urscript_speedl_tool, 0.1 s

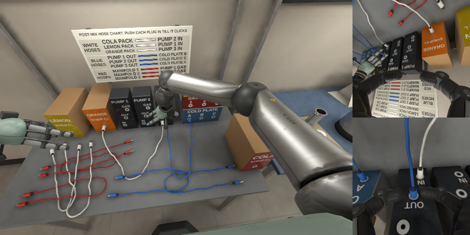R -54 599 524, -4 94 33, -99 1 -14, 25, tips 0 -22 129, 23 101 130, 0 21 130, -23 101 131. L -436 406 306, 32 74 59, -88 0 47, 26, tips 0 23 129, 23 -103 129, 0 -21 130, -23 -103 129. Base. Camera 738, 0 75 67, 100 0 0

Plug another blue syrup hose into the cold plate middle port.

speedl(in_tool([0.036, -0.039, -0.118, -0.02, -0.04, -0.08]), a=5) # right
rq_move(204) # right
set_thumb([0.000, 0.000, 0.000]) # right
set_index([0.000, 0.000, 0.000]) # right
set_middle([0.000, 0.000, 0.000]) # right
set_ring([0.000, 0.000, 0.000]) # right
speedl(in_tool([0.000, 0.003, 0.003, 0.00, 0.00, 0.00]), a=5) # left
rq_move(203) # left
set_thumb([0.000, 0.000, 0.000]) # left
set_index([0.000, 0.000, 0.000]) # left
set_middle([0.000, 0.000, 0.000]) # left
set_ring([0.000, 0.000, 0.000]) # left
set_base([0.000, 0.000, 0.00])
